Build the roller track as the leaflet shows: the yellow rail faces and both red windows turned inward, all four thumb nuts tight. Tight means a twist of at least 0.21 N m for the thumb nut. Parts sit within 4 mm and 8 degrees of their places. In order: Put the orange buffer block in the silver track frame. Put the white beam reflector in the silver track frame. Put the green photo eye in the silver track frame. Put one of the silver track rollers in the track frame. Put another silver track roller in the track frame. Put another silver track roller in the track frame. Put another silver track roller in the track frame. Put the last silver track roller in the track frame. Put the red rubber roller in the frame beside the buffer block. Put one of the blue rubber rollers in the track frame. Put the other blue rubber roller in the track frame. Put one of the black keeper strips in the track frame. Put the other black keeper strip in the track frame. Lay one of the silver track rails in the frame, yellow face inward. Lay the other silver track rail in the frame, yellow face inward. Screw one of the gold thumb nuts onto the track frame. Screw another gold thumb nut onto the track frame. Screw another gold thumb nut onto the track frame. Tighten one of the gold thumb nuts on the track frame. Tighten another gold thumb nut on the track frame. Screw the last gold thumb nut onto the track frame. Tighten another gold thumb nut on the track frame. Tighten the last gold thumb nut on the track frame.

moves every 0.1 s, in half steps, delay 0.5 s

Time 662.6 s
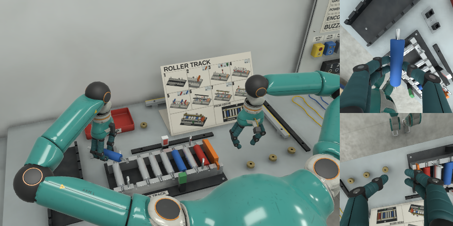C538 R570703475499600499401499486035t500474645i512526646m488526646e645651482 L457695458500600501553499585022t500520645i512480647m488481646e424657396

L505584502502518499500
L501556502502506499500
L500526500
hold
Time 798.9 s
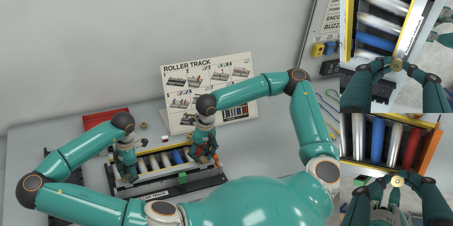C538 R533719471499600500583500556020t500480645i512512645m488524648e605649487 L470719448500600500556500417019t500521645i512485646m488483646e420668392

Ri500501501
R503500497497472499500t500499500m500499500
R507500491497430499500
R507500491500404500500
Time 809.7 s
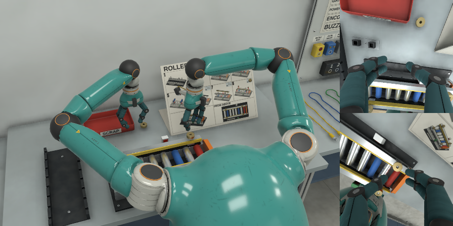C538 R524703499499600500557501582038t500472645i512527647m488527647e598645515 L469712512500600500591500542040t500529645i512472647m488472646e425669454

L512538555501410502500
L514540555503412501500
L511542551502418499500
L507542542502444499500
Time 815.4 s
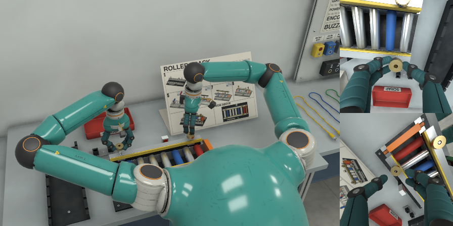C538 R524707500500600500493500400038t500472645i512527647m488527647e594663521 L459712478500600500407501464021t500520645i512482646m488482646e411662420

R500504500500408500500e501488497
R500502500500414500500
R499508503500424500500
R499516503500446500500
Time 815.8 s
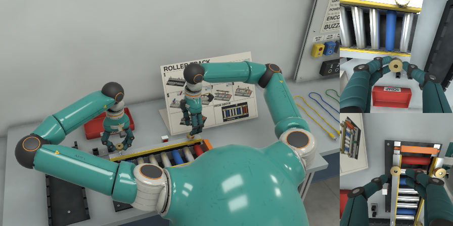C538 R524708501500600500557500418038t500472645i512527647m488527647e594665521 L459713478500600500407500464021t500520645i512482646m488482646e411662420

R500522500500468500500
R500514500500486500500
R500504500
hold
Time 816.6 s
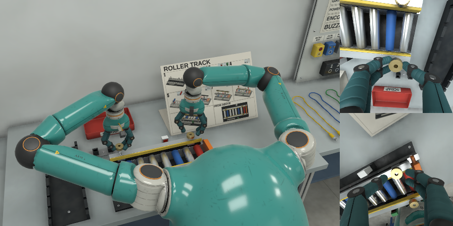C538 R524712501500600500600500490038t500472645i512527647m488527647e594668522 L459712478500600500407500464021t500520645i512482646m488482646e411662420

L499508503
L501510502
L500510500
L500510500
L500508500
L500508500
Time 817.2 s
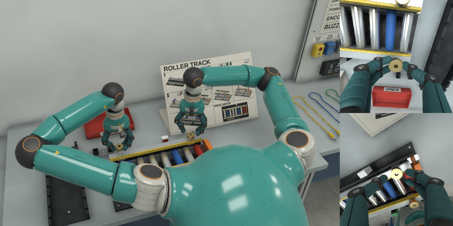C538 R524712501500600500600500490038t500472645i512527647m488527647e594668522 L459713478500600500407500464021t500520645i512482646m488482646e411662420

L500510500
L500510500t500489496i500507498
L500506500
hold
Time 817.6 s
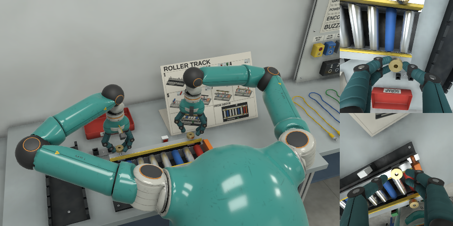C538 R524712501500600500600500490038t500472645i512527647m488527647e594668522 L459715478500600500407501464021t500520645i512482646m488482646e411663421

hold
R500506500500494500500 L500500500
R500512500500486500500e500502500
R500518500500480500500e503506501
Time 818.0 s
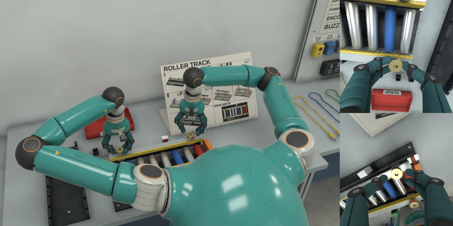C538 R524712501500600500600500490038t500472645i512527647m488527647e594668522 L459718478500600500407501464021t500520645i512482646m488482646e411664420

R498520501501476502500
R500520500500480500500
R500514500500486500500t500503501i500495500m500495500
R500508500500492500500t500511501i500488500m500488500
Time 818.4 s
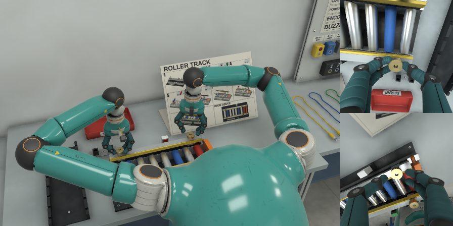C538 R524713501500600500600500493038t500472645i512527647m488527647e594669522 L459718478500600500407501464021t500520645i512482646m488482646e411664420

R500504500t500509500i500492500m500492500
R500502500t500505499i500496499m500496499
Rt500507497i500495498m500494498
Rt500512495i500491497m500491497
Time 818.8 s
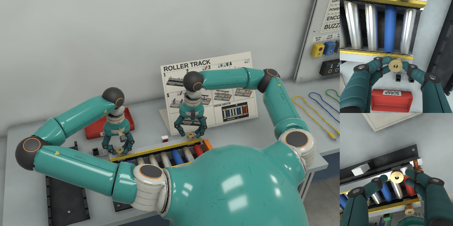C538 R523717501500600500600500507038t500472645i512527647m488527647e594670522 L459718478500600500407501464021t500520645i512482646m488482646e411664420

hold
R500500500500508500500t500512496i500491497m500490497 L500500500500506500500
R500500500500546500500 L500500500500544500500e502494499
R500500500500586500500t500508497i500494498m500493498 L502500499498584501500
R502500499500606500500 L502498499498604501500
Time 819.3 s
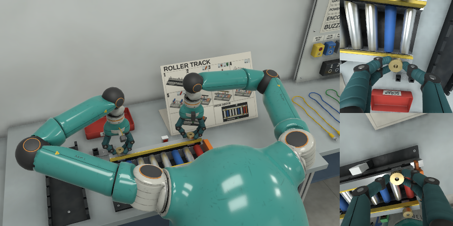C538 R523718501500600500599500511022t500480645i512518646m488519647e594671522 L459718478500600500407501464021t500520645i512482646m488482646e411664420

R499500498500610500500e504484499 L502498499500608500500
R499500498500610500500 L502498499500608500500
R499500498500610500500t500509497i500493498 L502498499500608500500
R499500498500610500500t500510497i500492498m500492498 L502498499500608500500
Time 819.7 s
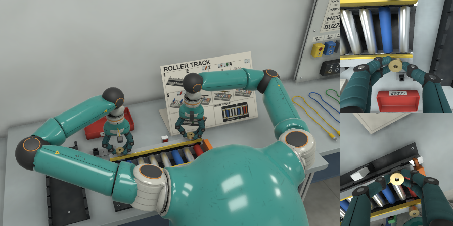C538 R523718501500600500598500478021t500480645i512518646m488519646e594670522 L459718478500600500400500495021t500520645i512482646m488482646e411663421

R499498498500610500500t500511496i500491497m500491497e501482497 L501498497501608502500e501500502
R499498498501610502500 L501498497499608503500
R497500499501610502500 L501498497498606501500
R497498499500612500500 L501498497498608501500
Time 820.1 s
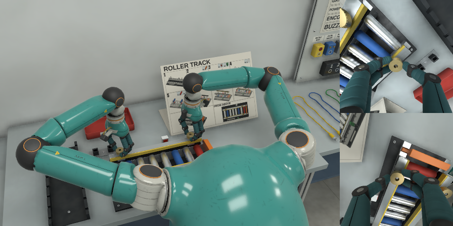C538 R524718501500600500550500414021t500480645i512518646m488519646e595668522 L459718479501600500427501569021t500520645i512482646m488482646e411665421

R497498499500612500500e500478496 L499498498500608500500
R497498499500610500500 L499498498500608500500t500489496i500506498m500507498
R496498500500610500500 L499498498498608501500e500498500
R496498500500610500500 L499498498499608503500
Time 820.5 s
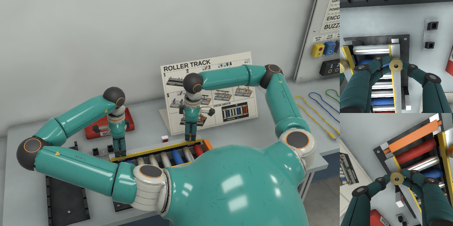C538 R524718501500600500471500404021t500480645i512518646m488518646e596665521 L459718479500600499498501600021t500520645i512482646m488482646e411666422

R498498501501610502500 L499498498500606500500
R498498501501610502500 L499498498500606500500
R496498501500612500500e500476494 L497498499498608501500
R496498501500610500500 L497498499499608503500
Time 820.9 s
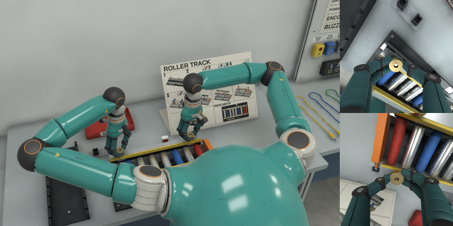C538 R524718501501600500415500447021t500480645i512518646m488518646e596662521 L459718479500600500564500577021t500520645i512482646m488482646e411667422

R498498501500610500500 L497498499500608500500e501502497
R498498501501610502500 L497498499500608500500
R498498501502612499500 L497498499500608500500
R498498501500610500500 L498498501499606503500
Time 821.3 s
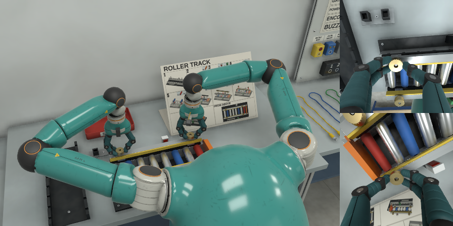C538 R524718501501600499407501536021t500479645i512517646m488517646e596657520 L459718479500600500600500498021t500520645i512482646m488482646e411668423

R498498501500610500500e499478492 L498498501499608503500e499500503
R498498501500610500500 L498498501500608500500
R498498501500610500500t500509497i500495498m500495498 L498498501500608500500t500492497i500505498m500505498
R498498501500610500500t500503499i500498499m500498499e498476490 L498498501500608500500t500497499i500502499m500502499
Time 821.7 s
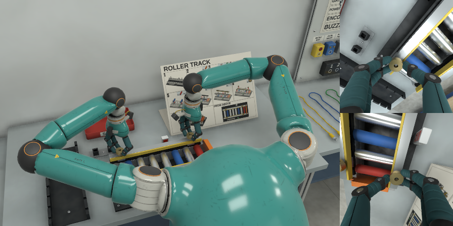C538 R524718501500600500463500593021t500479645i512517646m488518646e596653518 L459718478500600500568500427021t500520645i512482646m488482646e410669422

R500498500502596499500t500499500i500501500m500501500 L500498500500592500500t500501500i500499500m500499500
R500498500502520499500t500497500i500502500m500501500 L500498500500518500500t500502500i500498500m500498500
R500500500500438500500t500496500i500503500m500502500 L500498500500436500500t500503500i500497500m500497500
R500502500498398501500t500496500i500504500m500503500e501520508 L500500500500396500500t500504500i500496500m500496500e500488500
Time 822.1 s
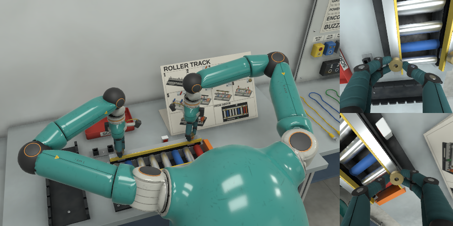C538 R524718501500600499543501590021t500479645i512517646m488518646e596649517 L459718478500600501495501400021t500520645i512482646m488482646e410670422

R500500500500388500500t500496500i500506500m500506500 L500500500500390500500t500505500i500494500m500494500
R502500499500388500500 L500500500500390500500t500503500
R500500500500388500500 L500500500502388499500
R500500500500390500500e500518506 L500500500502390499500
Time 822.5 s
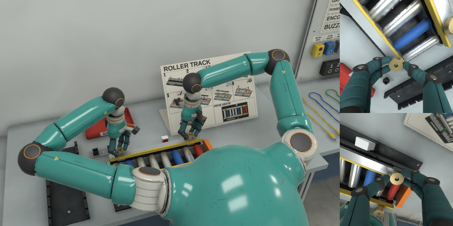C538 R523718501500600500557500582026t500477645i512520646m488521646e596648516 L459718478500600501479501402026t500523645i512480646m488480646e410671423

R500500500500390500500 L500500500502390499500
R500500500500390500500i500501500 L500500500499388498500
R500502500500388500500e498516505 L500502500499388498500e503490501
R500500500500388500500 L500500500502390499500
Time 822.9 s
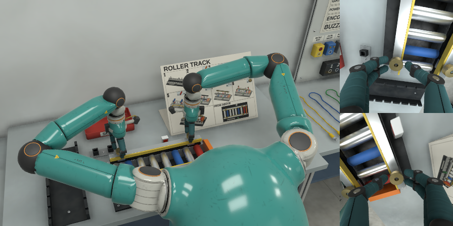C538 R523718501500600500478500598035t500473645i512525646m488526646e596653518 L459718479499600500558501419036t500527645i512474646m488474647e410669423

R500500500500388500500 L500500500502390499500
R500500500500390500500 L500500500500390500500
R500502500500390500500e497514503 L500500500500390500500
R500502500500390500500 L500500500502388499500
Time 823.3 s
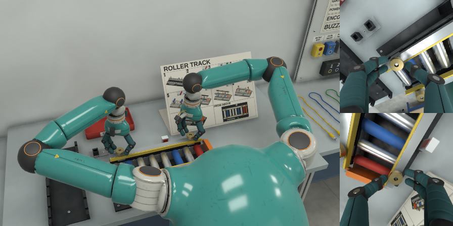C538 R523718501500600500414500550036t500473645i512526646m488526646e596657519 L459718479500600499599500488036t500527645i512474646m488474647e411668423

R500500500500390500500 L500500500502388499500e500490494
R500498500500390500500 L500500500500390500500
R500500500502388499500 L500500500500390500500t500501500
R500502500500388500500e499512503 L500502500500388500500
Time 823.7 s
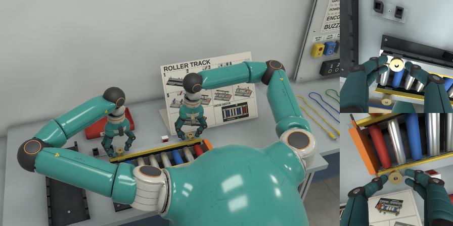C538 R523718501500600500405500470036t500473645i512526646m488526646e596661520 L459718479500600499576501565036t500527645i512474646m488474647e411667422

R500500500500390500500 L500500500502390499500
R500498500500390500500 L500498500502390499500
R500500500500390500500 L500500500502390499500e500492496
R500502500500390500500 L500500500499390498500
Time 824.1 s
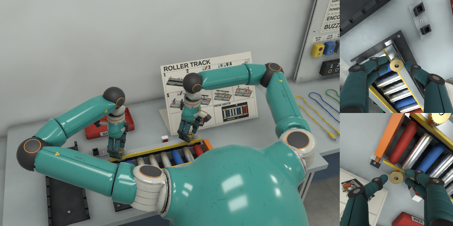C538 R523718501500600500458500409036t500473645i512526646m488526646e595665521 L459718478500600499504501600036t500527645i512474646m488474647e411666422

R500500500500388500500e498508501 L500500500499388498500
R500500500500388500500 L500500500502388499500
R500498500500388500500t500504500i500497500m500496500 L500500500502388499500t500496500i500504500m500504500
R500502500500390500500t500511500i500489500m500489500 L500500500500390500500t500489500i500511500m500511500
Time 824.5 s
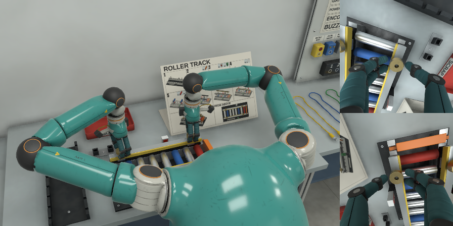C538 R523718501500600500538500407036t500473645i512526646m488526646e595668522 L459718478500600500429500571037t500528645i512474646m488474647e411665421

R500502500500398500500t500505500i500495500m500495500e498508501 L500500500500396500500t500494500i500504500m500504500e502490499
R500500500500436500500t500504499i500497499m500497499 L500500500502436499500t500496499i500503499m500503499
R502498499500476500500t500507497i500496498m500495498 L500500500500476500500t500493497i500504498m500505498
Rt500511496i500493498m500492497 Lt500491497i500507498m500507498
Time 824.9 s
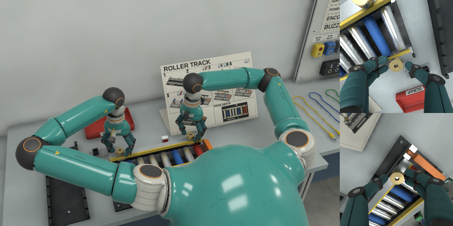C538 R523718501500600500590500456036t500473645i512526646m488526646e595669522 L459718478500600500400500506037t500528645i512474646m488474647e411664421

R500500500
R500500500500508500500t500511496m500493498 L502498499502508499500t500491497i500507498m500507498
R500500500500546500500i500494498m500492498 L502498499500546500500
R500500500500588500500 L500500500498588501500t500490497
